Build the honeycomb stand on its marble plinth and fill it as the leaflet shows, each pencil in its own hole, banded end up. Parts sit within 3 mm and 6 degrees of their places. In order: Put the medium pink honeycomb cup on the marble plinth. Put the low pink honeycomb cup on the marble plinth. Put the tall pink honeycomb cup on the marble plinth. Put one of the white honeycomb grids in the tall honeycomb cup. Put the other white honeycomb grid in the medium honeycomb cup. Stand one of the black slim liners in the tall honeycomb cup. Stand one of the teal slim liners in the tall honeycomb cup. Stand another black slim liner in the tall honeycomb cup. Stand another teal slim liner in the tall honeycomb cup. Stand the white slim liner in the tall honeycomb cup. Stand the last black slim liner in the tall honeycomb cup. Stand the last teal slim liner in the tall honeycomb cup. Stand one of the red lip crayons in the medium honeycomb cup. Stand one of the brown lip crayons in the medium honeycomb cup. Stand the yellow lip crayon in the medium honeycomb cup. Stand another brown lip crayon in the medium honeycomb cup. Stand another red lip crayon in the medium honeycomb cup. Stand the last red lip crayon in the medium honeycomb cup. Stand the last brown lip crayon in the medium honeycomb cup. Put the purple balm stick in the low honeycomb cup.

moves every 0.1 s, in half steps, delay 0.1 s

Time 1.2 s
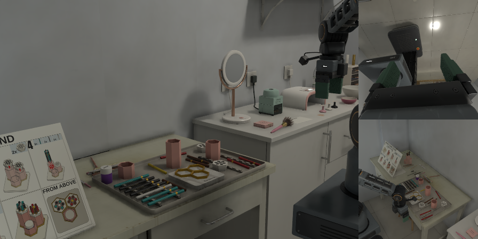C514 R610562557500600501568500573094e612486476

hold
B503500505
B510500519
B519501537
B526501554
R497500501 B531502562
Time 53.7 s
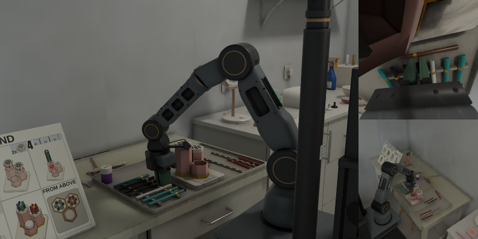C514 R477631550509599508564500423010e534529519

hold
hold
R499496502
R501480503503500499500
R501460503505500498500
R503444504514496491500
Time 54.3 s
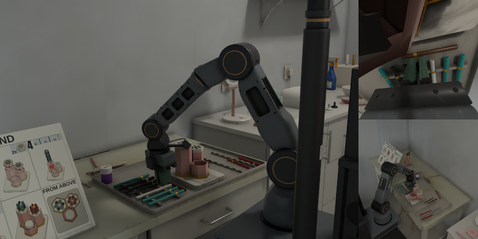C514 R477629550509599509564501423009e536528518

R505436507522494484500
R508432511526492480500
R510432515529490479500
R512432516529490479500
R515430515529490479500
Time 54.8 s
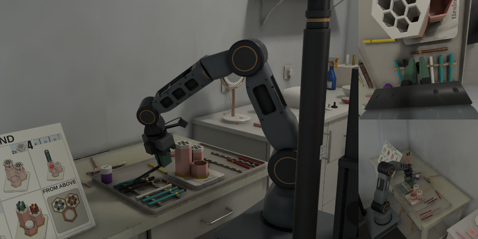C514 R479611553522593531570507429009e540525513

R518432517529490479500
R519432519531490480500
R519434519531490480500
R522434518530490478500
R522436518530490478500
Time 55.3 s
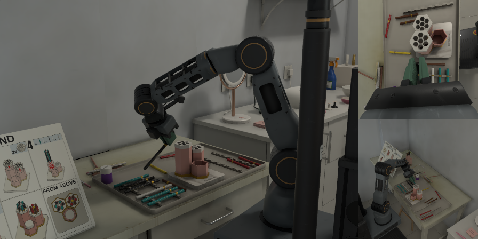C514 R484595557533577554577512437009e543524510

R522438518529490479500
R522440518529492479500
R522444518531492480500
R520448518532490478500
R521450516530490478500
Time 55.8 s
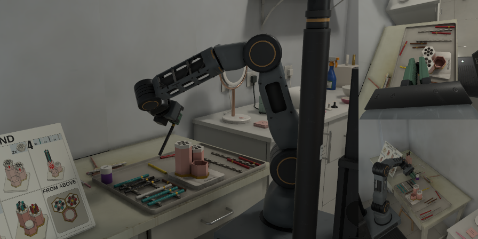C514 R490578562539552576584512448009e548522508

R518456517529490479500
R519460515531490480500
R516466513531490480500
R512470511529490479500
R510478510529490479500
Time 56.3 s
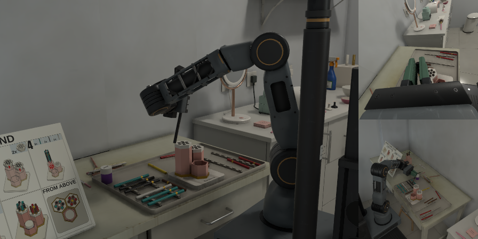C514 R495566566538518591591508460009e552521507

R509484509529490479500
R505492507528492481500
R503498506525492484500
R503512506515494490500
R503522506507498495500
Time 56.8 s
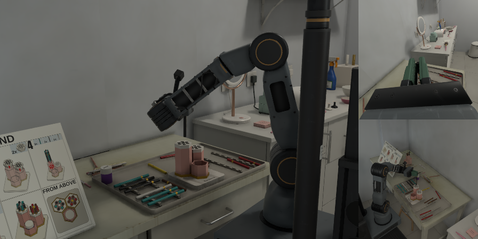C514 R497563568531489595595501469009e550522507

R500518504
hold
hold
hold
R500506500
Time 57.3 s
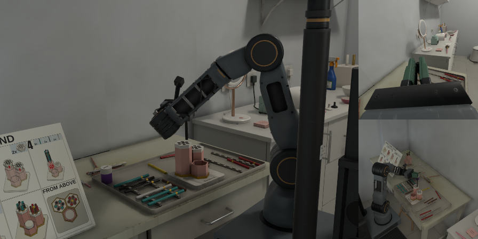C514 R497566569531487594595500469009e548522508

R502512501
R500516500
R500512500
R500508500
hold
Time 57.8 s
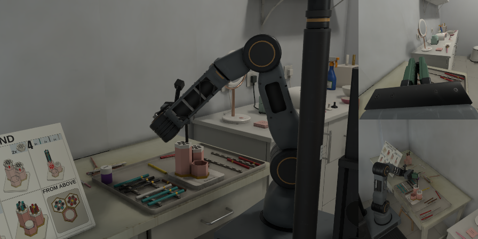C514 R497568569531487594595500469009e547522508

hold
R501500503
R501496503
R501500503
R501508503
hold
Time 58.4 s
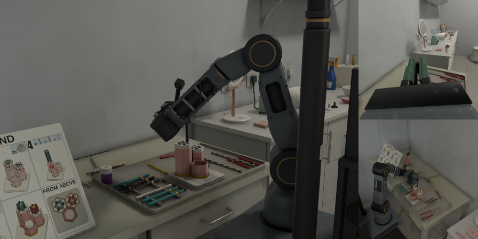C514 R497568570531487594595500469009e547522508

hold
hold
R497500496
R497496494497500501500
R498502495
R499508497
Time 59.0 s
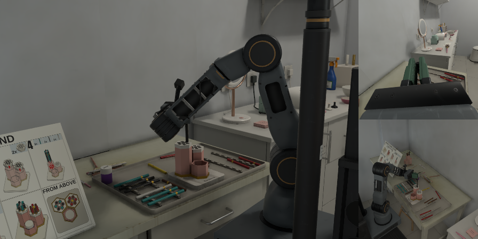C514 R497568569531487594595500469009e547522508

R498508499
hold
hold
hold
R500516500
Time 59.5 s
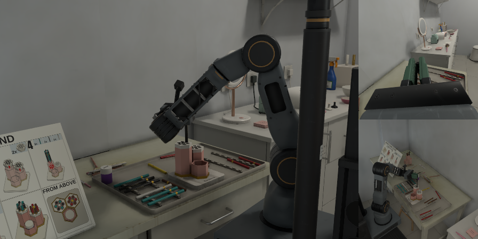C514 R497569569531488594595500469009e547523508

R500534500
R500554500
R500564500
R500570500
R500570500
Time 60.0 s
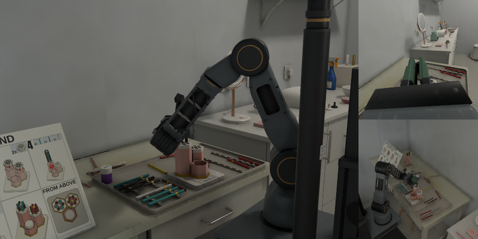C514 R497581569531488594595500469009e540525510

R500560500
R500546500
R502532501
R502522501
hold
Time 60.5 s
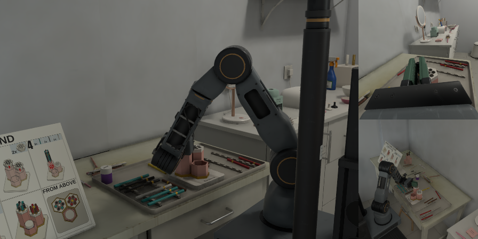C514 R497594569531488594595500469009e529530512

R500502500
hold
hold
R500500500500500500511
hold
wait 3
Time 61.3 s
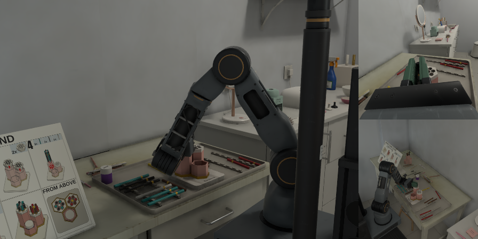C514 R497595569531488594595500469013e528531512

hold
hold
hold
R494496486499500502500
R491492470496502503500
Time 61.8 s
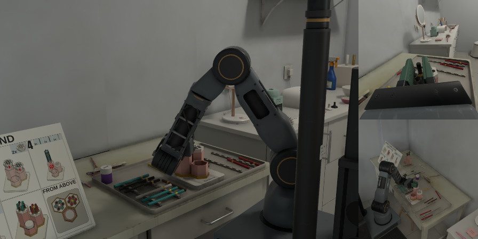C514 R497595568531488594595500469020e528531512

R492492468486504509500
R494496477479508514500
R495500479473510517500
R495504479472510519500
R495506479471510521500
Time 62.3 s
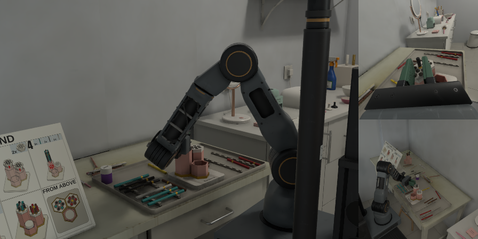C514 R495594562536504593593504464020e533528508

R495508479469510520500
R496512478469512520500
R496514478471512521500
R496518478471510521500
R496520478469510520500
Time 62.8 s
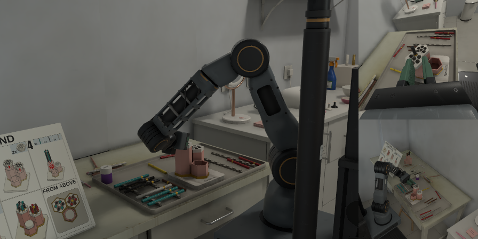C514 R494597555541539582587510452020e540525507

R496522478469512520500
R495524479469512520500
R495526479469510520500
R495528479471510521500
R497532480471510521500
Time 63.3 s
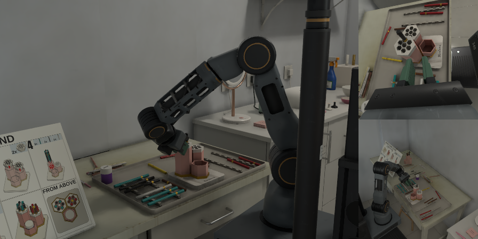C514 R493603549539565565581510442020e543524507

R497534480469512520500
R496534482469512520500
R495534484469510520500
R495536484469510520500
R494538486471510521500
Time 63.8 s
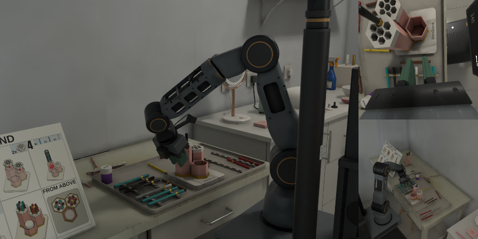C514 R491612544530586540572507431020e546523509

R495542488472510519500
R496542491474510518500
R498542495483506511500
R500538496493502505500
R501524498496500503500
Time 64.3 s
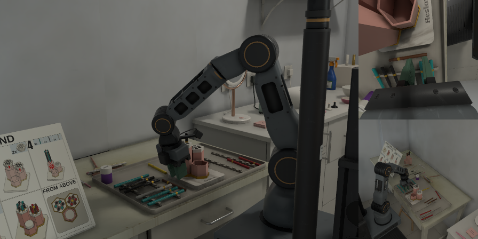C514 R490624541518597517566500425020e544524512

hold
hold
hold
R500512500
R500524500
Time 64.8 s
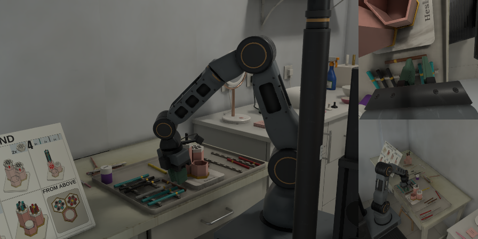C514 R490626541517597516566500425020e543524512

R500528500
R500522500
R500512500
hold
hold
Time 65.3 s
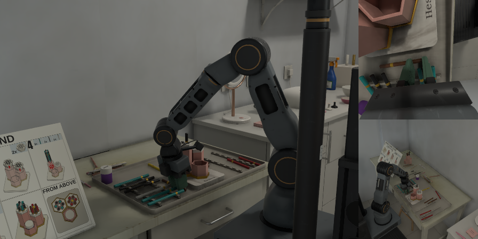C514 R490631541518597516566500425020e541525513

R500500500500500500496
hold
R500500500500500500496
hold
R500500500500500500496
hold
R500500500500500500497
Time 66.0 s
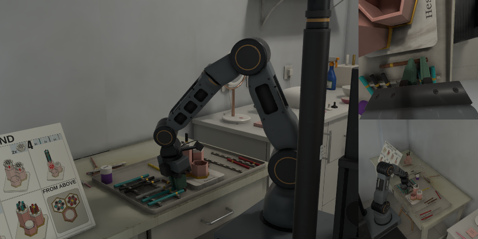C514 R490631541518597516566500425012e540525513

hold
R500500500500500500497
hold
R500496500
R500480500501500498500
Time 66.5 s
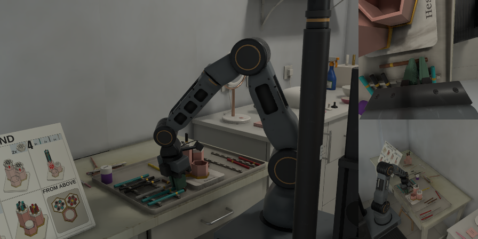C514 R490631541518597516566500425009e541525513

R499460502504500497500
R501442507513496493500
R501430512521494486500
R500424516528492481500
R501424519531490480500
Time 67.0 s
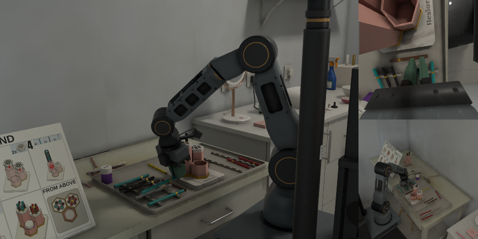C514 R490620543522594524568503427009e545523511

R502424522532490478500
R503422524530490478500
R503422529529490479500
R505420530531490480500
R505422530532490478500
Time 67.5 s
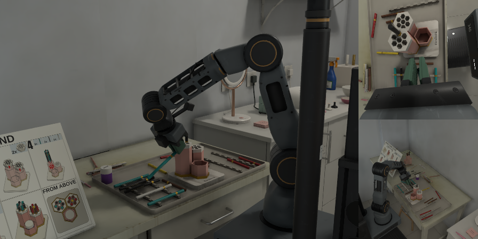C514 R491597549535577553576510436009e549522507

R505424530532490478500
R505426530532490478500
R506428531531492480500
R505430530531492480500
R505434530531490480500
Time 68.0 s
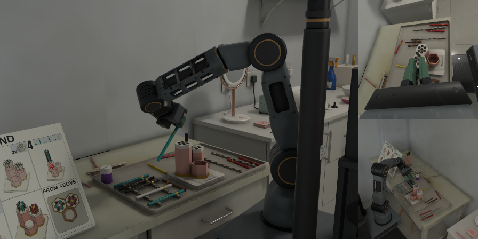C514 R492577557542551575583512445009e550522507

R504440527530490478500
R504442527530490478500
R503448524532490478500
R504454522531490480500
R500460521531490480500
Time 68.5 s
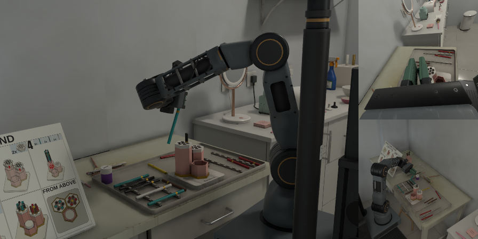C514 R494562564541520589589509456009e551521507

R500466518529490479500
R499472515529490479500
R500478513531490480500
R499488511528492481500
R498498508525492484500
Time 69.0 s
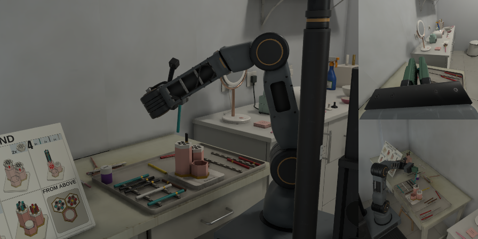C514 R494554568535491593594504466009e551521507

R499518506515494490500
R502536505506498497500
R501542503503500499500
R500540500
R500524500
